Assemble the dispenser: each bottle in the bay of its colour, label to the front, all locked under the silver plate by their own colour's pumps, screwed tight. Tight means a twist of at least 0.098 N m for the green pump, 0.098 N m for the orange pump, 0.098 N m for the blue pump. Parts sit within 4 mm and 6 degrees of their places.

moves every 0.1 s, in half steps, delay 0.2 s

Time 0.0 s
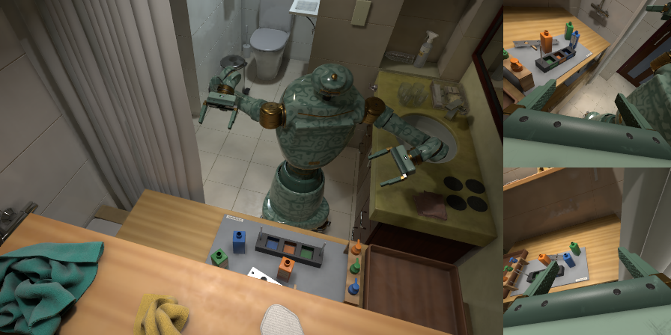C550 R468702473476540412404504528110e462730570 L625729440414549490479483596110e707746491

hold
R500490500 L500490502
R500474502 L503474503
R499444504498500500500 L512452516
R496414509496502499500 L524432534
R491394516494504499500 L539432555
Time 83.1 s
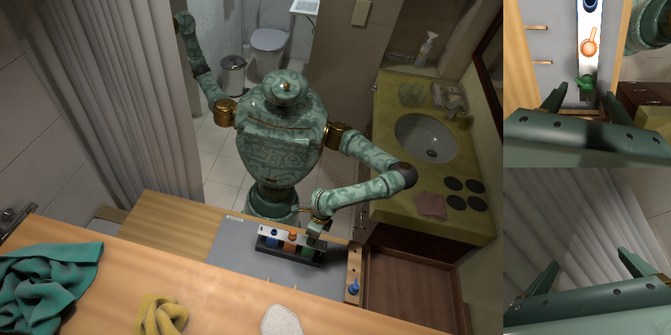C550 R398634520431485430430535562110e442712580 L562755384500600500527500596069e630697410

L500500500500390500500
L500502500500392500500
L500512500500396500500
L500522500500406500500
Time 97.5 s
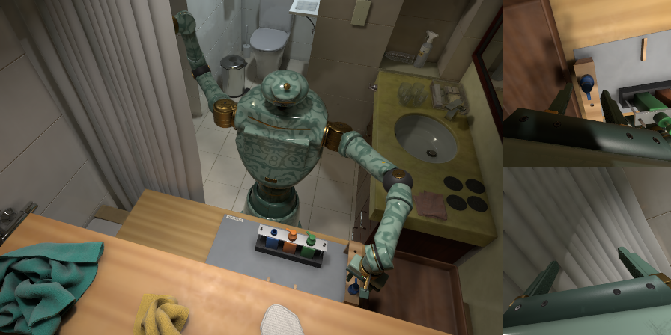C550 R398634520431485430430535562110e442712580 L596760341500600499422501563053e626702407

hold
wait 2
L500508502
L502520504
L502538504502498500500
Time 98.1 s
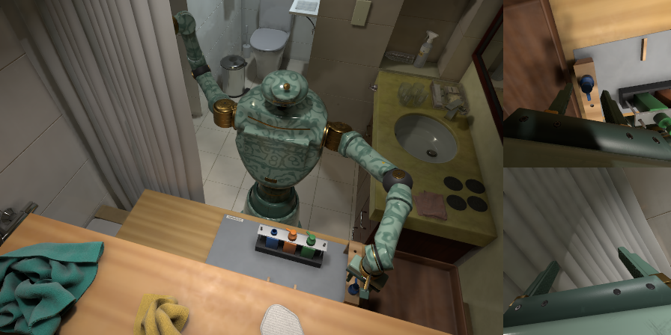C550 R398634520431485430430535562110e442712580 L596760341500600499422501563053e626703407

L502550504
L502550502
L500538502
L500526500
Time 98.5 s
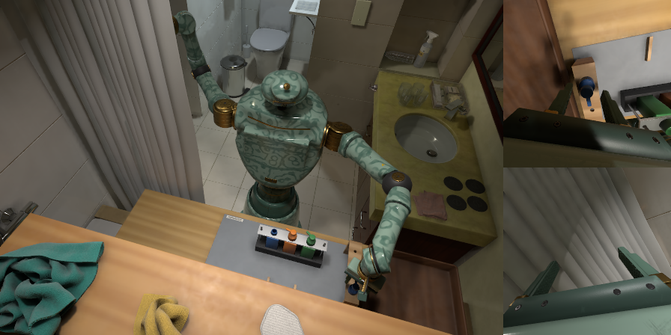C550 R398634520431485430430535562110e442712580 L596769342500600500422500563053e627707407

L500518502
L500508500
L500504500
hold
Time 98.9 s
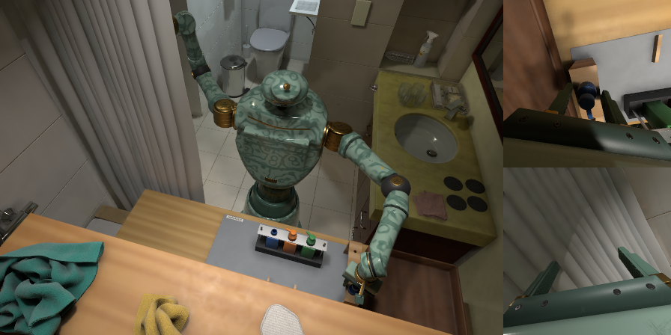C550 R398634520431485430430535562110e442712580 L596774342500600500422500563053e627709406

hold
L500498502500500500475
hold
L502500500
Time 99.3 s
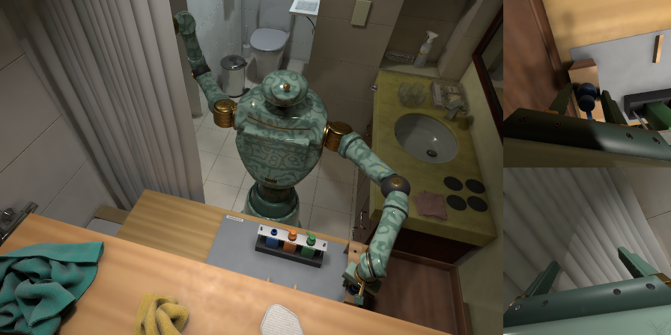C550 R398634520431485430430535562110e442712580 L596774342500600500422500563035e627709406

hold
L500500500
hold
hold
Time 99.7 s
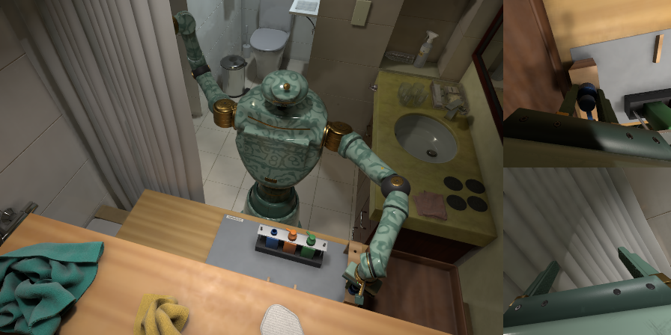C550 R398634520431485430430535562110e442712580 L596774342500600500422500562032e627709406

hold
hold
L498500500
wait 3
L500486500
L500470500
L500440502
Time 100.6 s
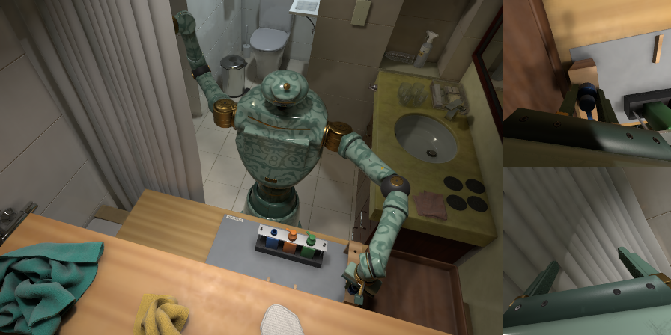C550 R398634520431485430430535562110e442712580 L596774342500600500422500562032e627709406

L500414502
L500394500
L498388502500500498500e484438509
L481394515500494498500
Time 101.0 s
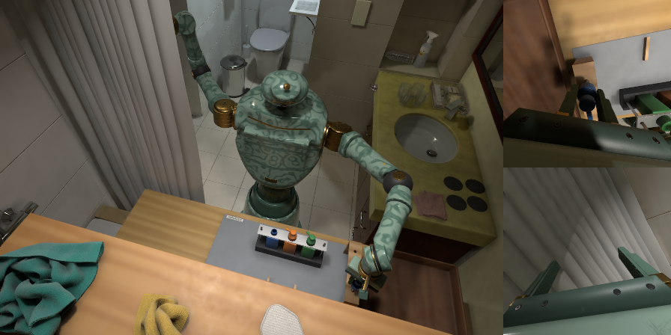C550 R398634520431485430430535562110e442712580 L596758342500600500422500562032e627701407

L461406532500484498500
L438430551500476500500
L423448562500470500500
L415466568502466500500
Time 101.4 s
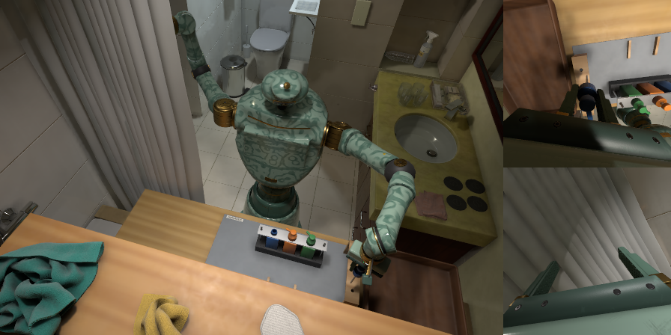C550 R398634520431485430430535562110e442712580 L588738348501600499416501554032e625690410

L411478570502464500500
L409490572502462500500
L407494572500462502500
L409498572500464502500
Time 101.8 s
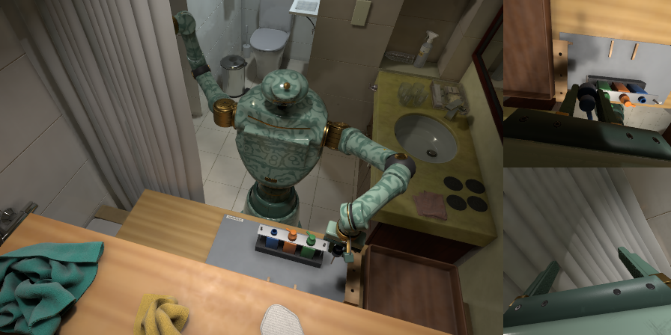C550 R398634520431485430430535562110e442712580 L568733364501600499404502528032e623687410

L409502572502464500500
L409504572502464500500
L409506570500464502500
L413510568500466502500
